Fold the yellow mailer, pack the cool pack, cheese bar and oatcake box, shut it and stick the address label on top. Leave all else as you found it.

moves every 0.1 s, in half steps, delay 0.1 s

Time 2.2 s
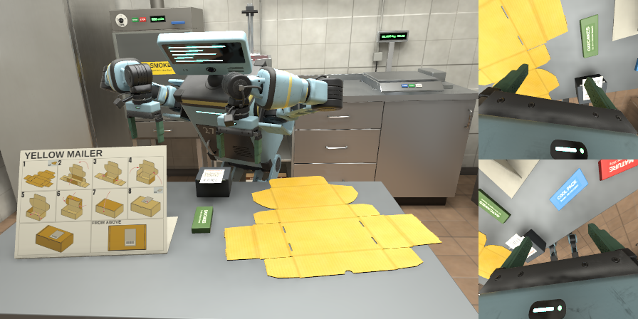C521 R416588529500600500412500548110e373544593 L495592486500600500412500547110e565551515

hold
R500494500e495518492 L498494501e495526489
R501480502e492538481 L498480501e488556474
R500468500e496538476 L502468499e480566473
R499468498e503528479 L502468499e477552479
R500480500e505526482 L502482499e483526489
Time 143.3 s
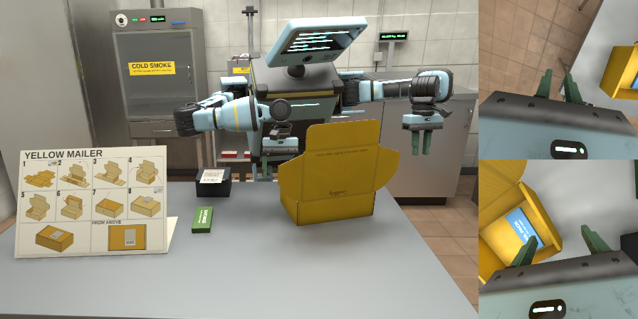C521 R522615502496597474401500516086e448572531 L645603512501599484400500491025e690560582

R390500522500534500500
R392500521501534502500
R393500522501534502500
R393502522501534502500
R393500522500534500500
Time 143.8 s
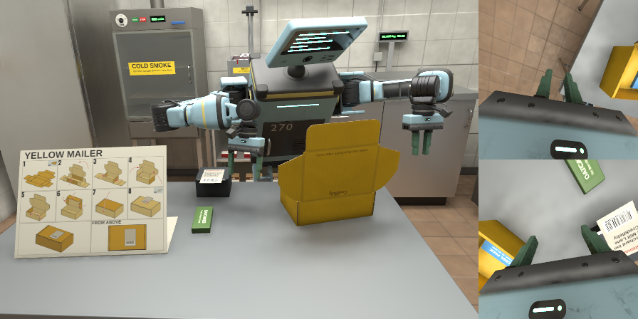C521 R492615508488597477411500546086e427572548 L645603512501599484400500491025e690560581

R392500521500532500500
R392500521500532500500
R392502521501534502500
R393502522501534502500
R393502522500534500500
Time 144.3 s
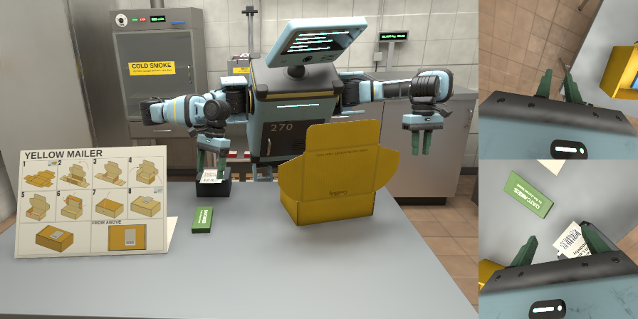C521 R463616514482597482430500571086e412572571 L645603512501599484400500491025e690560581

R392504521500534500500
R392506521500534500500
R393506522500532500500
R393508522501532502500
R393508519501534502500
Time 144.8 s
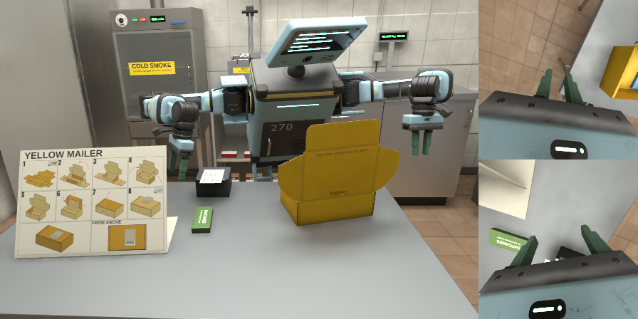C521 R434617519477597488455500589086e406571592 L645603512501599484400500491025e690560581

R393508519500534500500e493500552
R393508522500534500500e495504547
R393508522498534501500
R392508521498534501500
R393510522501532502500
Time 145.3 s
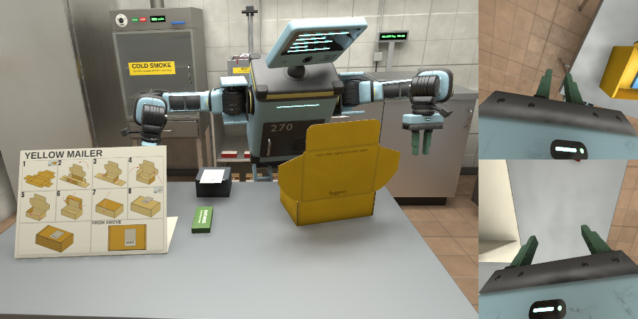C521 R405619525475597496485500599086e406570603 L645603512501599484400500491025e690560581

R394508521501532502500
R393508519500534500500
R392508521500534500500e499504498
R393508522498532501500e499506491
R394508521499532503500e499506484
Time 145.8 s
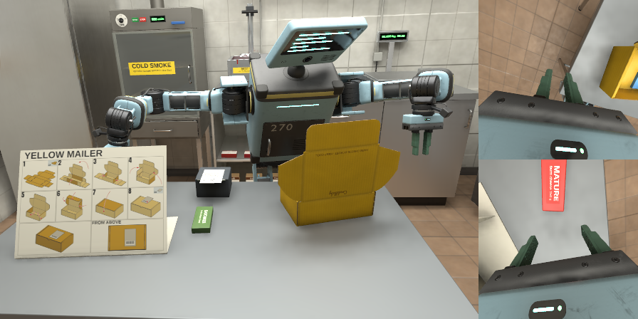C521 R376622531475597504516500599086e406570604 L645603512501599484400500491025e690560581

R393508519501534502500
R401508517500532500500
R438506512498518501500
R479502504499506503500
R499498498
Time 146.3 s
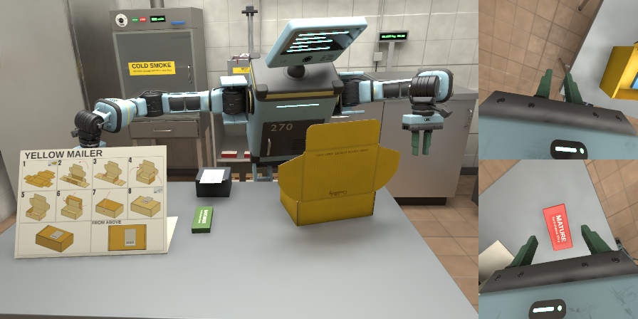C521 R356623535476597509537500593086e406571598 L645603512501599484400500491025e690560581

hold
R501504497
R500528500
R499554503500498500500
R498566504
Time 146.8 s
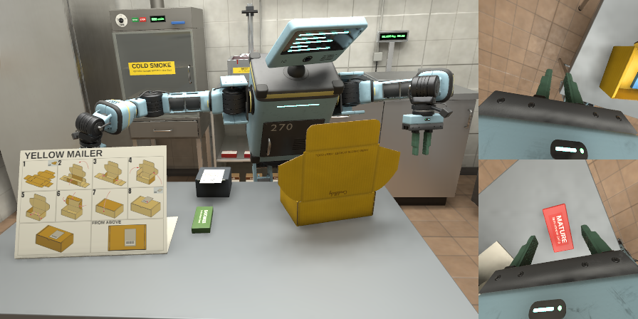C521 R356629535476597510536500593086e406571598 L645603512501599484400500491025e690560581

R499562503
R501548502
R500534500
R500518500
hold
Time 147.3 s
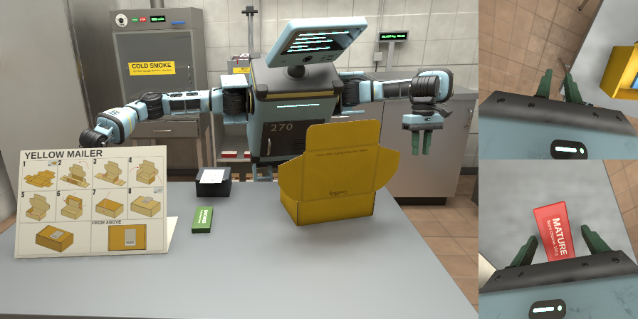C521 R356641535476597509536500593086e406572596 L645603512501599484400500491025e690560581

hold
R500500500500498500495
hold
R500500500500500500495
hold
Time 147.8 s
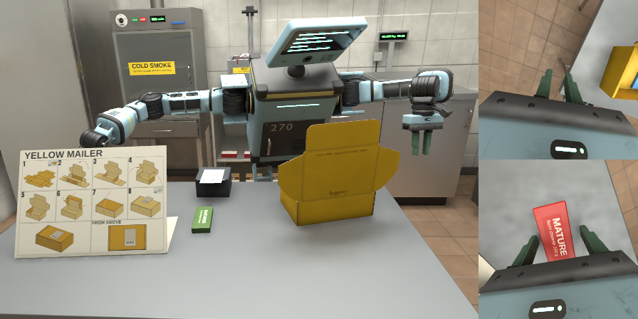C521 R356641535476597509535500594076e406572596 L645603512501599484400500491025e690560581

R500500500500500500495
hold
R500500500500500500495
hold
R500500500500500500495
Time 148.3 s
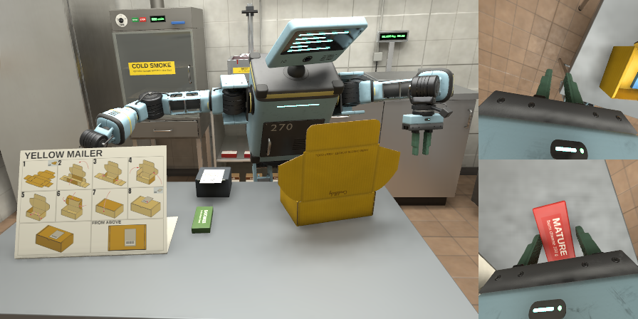C521 R356641535476597509535500594066e406572596 L645603512501599484400500491025e690560581

hold
R500500500500500500495
hold
R500500500500500500495
hold
R500500500500500500495
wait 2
R500458500
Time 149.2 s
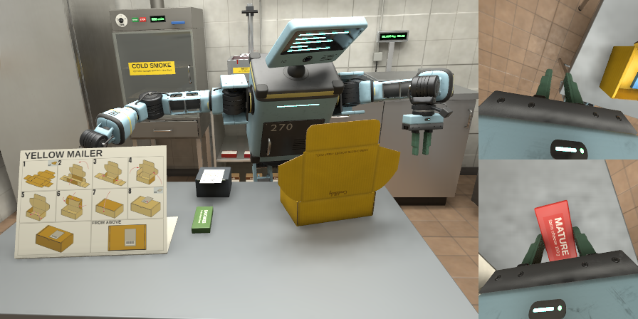C521 R356641535476597509535500594055e406572596 L645603512501599484400500491025e690560581

R502418499
R509398499500498500500
R521404499500494500500
R546422494500488500500e499500520
R572444489502480499500e498504523
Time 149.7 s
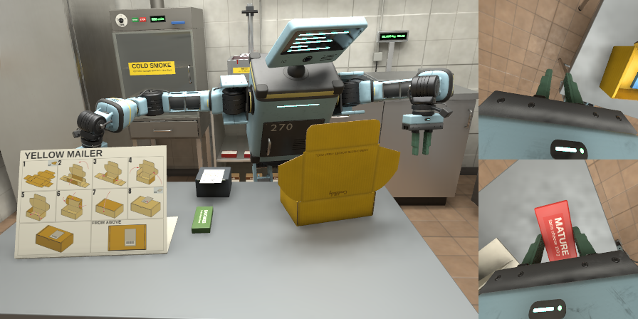C521 R359619535475597508532501595055e406570601 L645603512501599484400500491025e690560581

R592466483502474499500e500502522
R603480483500472500500e500498522
R608488482500470500500e500500514
R609486481502470499500e501500504
R609488481502470499500e499500496
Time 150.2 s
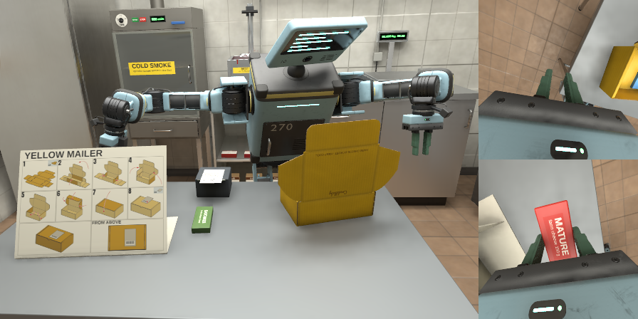C521 R385612531473596502508500600055e406570606 L645603512501599484400500491025e690560581

R609488481501470497500e500502488
R609488481501470497500
R609488481502470499500
R609488481500468500500
R609488481499470498500
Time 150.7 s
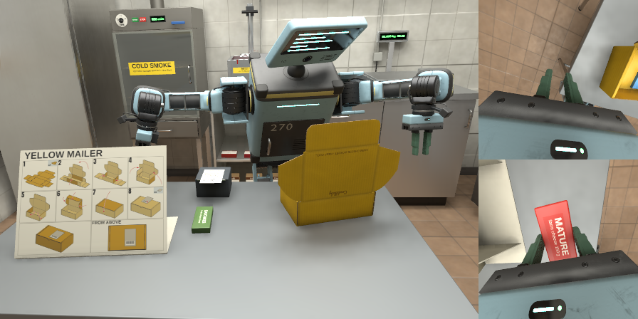C521 R414608526474596495480500598055e406570600 L645603512502599484400500491025e690560581

R608488482501470497500
R608486482502470499500
R609486481500470500500
R608488482500470500500
R608490482502470499500
